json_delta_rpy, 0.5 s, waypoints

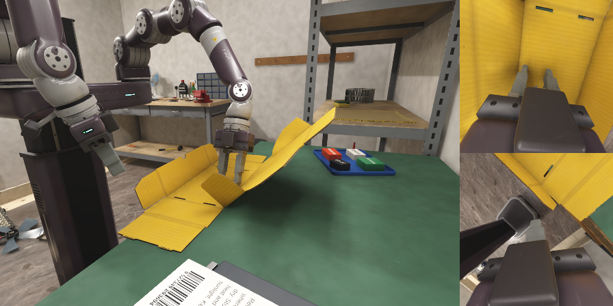R 364 -183 951, 9 34 -94, 81 -57 -13, 0. L 532 14 879, 1 -36 -93, -100 -2 0, 35. Base. Camera 796 -506 1126, -43 85 -29, 90 44 -2

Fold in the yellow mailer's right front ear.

{"right": {"position": {"x": 35.9, "y": 17.7, "z": -50.0}, "rotation": {"roll": 0.0, "pitch": 0.1, "yaw": 0.0}}, "left": {"position": {"x": -0.7, "y": 0.6, "z": -10.0}, "rotation": {"roll": 0.0, "pitch": 0.2, "yaw": 0.5}, "grip": 0.38}, "base": {"forward": -0.1, "left": 0.1, "turn_left": 0.0}}
